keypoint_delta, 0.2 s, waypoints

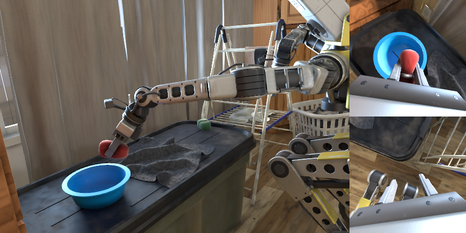R 427 282 1264, -26 97 2, 9 0 100, 59. L -223 332 817, -62 78 3, 6 1 100, 30. Camera 917, -2 28 96, 100 7 0

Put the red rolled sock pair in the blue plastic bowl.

R500500500499500500500499500 L456500474488496470503496483
